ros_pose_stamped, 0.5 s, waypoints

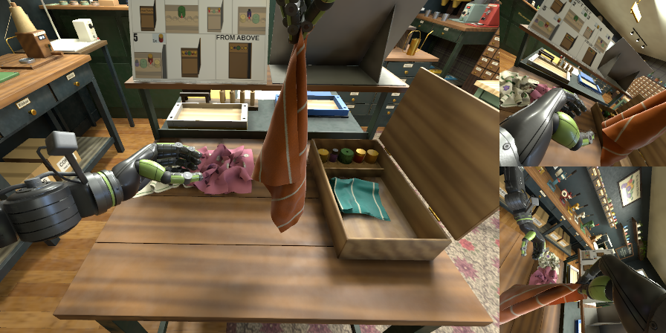R 459 -52 477, 44 6 -90, 34 91 23, 0, tips 11 45 124, 21 50 126, 2 53 127, -13 47 122, -28 49 109. L 445 116 253, 19 -94 -28, -98 -20 -1, 40, tips 15 -19 125, 21 -74 125, 4 -74 125, -13 -75 122, -27 -77 109. Base. Head 0 40. Camera 108 14 538, 76 -1 -65, 0 -100 1
right_pose: {position: {x: 0.4592, y: -0.0525, z: 0.4774}, orientation: {x: 0.195, y: 0.954, z: 0.074, w: 0.214}}
right_gripper: {position: 0.0000}
right_thumb: {thumb_x: 0.0110, thumb_y: 0.0455, thumb_z: 0.1245}
right_index: {index_x: 0.0213, index_y: 0.0501, index_z: 0.1256}
right_middle: {middle_x: 0.0022, middle_y: 0.0527, middle_z: 0.1272}
right_ring: {ring_x: -0.0128, ring_y: 0.0468, ring_z: 0.1218}
right_little: {little_x: -0.0280, little_y: 0.0494, little_z: 0.1091}
left_pose: {position: {x: 0.4450, y: 0.1162, z: 0.2532}, orientation: {x: 0.617, y: -0.511, z: 0.467, w: 0.375}}
left_gripper: {position: 0.0403}
left_thumb: {thumb_x: 0.0150, thumb_y: -0.0189, thumb_z: 0.1246}
left_index: {index_x: 0.0211, index_y: -0.0741, index_z: 0.1252}
left_middle: {middle_x: 0.0038, middle_y: -0.0743, middle_z: 0.1252}
left_ring: {ring_x: -0.0126, ring_y: -0.0748, ring_z: 0.1218}
left_little: {little_x: -0.0271, little_y: -0.0767, little_z: 0.1094}
base: {forward: 0.0000, left: 0.0000, turn_left: 0.000}
head: {pan: -0.001, tilt: 0.699}

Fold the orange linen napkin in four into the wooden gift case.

right_pose: {position: {x: 0.4507, y: -0.0546, z: 0.4796}, orientation: {x: 0.014, y: 0.962, z: 0.107, w: 0.252}}
right_thumb: {thumb_x: 0.0188, thumb_y: 0.0768, thumb_z: 0.1096}
right_index: {index_x: 0.0190, index_y: 0.0310, index_z: 0.1169}
right_middle: {middle_x: 0.0049, middle_y: 0.0406, middle_z: 0.1207}
right_ring: {ring_x: -0.0128, ring_y: 0.0467, ring_z: 0.1218}
right_little: {little_x: -0.0279, little_y: 0.0494, little_z: 0.1091}
left_pose: {position: {x: 0.4449, y: 0.1164, z: 0.2533}, orientation: {x: 0.617, y: -0.516, z: 0.461, w: 0.375}}
left_gripper: {position: 0.0407}
left_thumb: {thumb_x: 0.0155, thumb_y: -0.0191, thumb_z: 0.1247}
left_index: {index_x: 0.0205, index_y: -0.0750, index_z: 0.1252}
left_middle: {middle_x: 0.0044, middle_y: -0.0751, middle_z: 0.1253}
left_ring: {ring_x: -0.0130, ring_y: -0.0753, ring_z: 0.1220}
left_little: {little_x: -0.0270, little_y: -0.0769, little_z: 0.1094}
base: {forward: -0.0001, left: 0.0000, turn_left: 0.000}
